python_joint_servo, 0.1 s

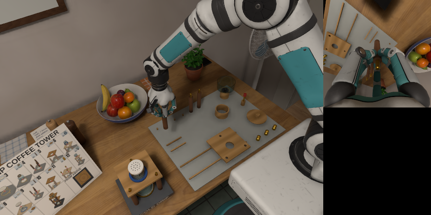R joints -22 33 104 0 43 40, 556 199 253, 1 0 -100, 95 -31 1, 16, tips 0 -15 146, 15 -5 146, 10 13 147, -10 13 147, -15 -5 146. Torso joints 778. Base. Camera -6 464 949, 62 -29 -73, -51 -85 -10
arm.servo_j([-0.382, 0.570, 1.810, -0.009, 0.754, 0.702])
arm.gripper.move(0.016)
arm.move_thumb(0.000, -0.015, 0.146)
arm.move_index(0.015, -0.005, 0.146)
arm.move_middle(0.010, 0.013, 0.147)
arm.move_ring(-0.010, 0.013, 0.147)
arm.move_little(-0.015, -0.005, 0.146)
torso.move(0.778)
base.move(0.000, 0.000, 0.000)

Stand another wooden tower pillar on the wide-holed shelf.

arm.servo_j([-0.471, 0.513, 1.829, -0.002, 0.795, 0.785])
arm.gripper.move(0.001)
arm.move_thumb(0.000, 0.001, 0.137)
arm.move_index(-0.006, 0.002, 0.133)
arm.move_middle(-0.005, -0.006, 0.131)
arm.move_ring(0.005, -0.006, 0.132)
arm.move_little(0.006, 0.003, 0.132)
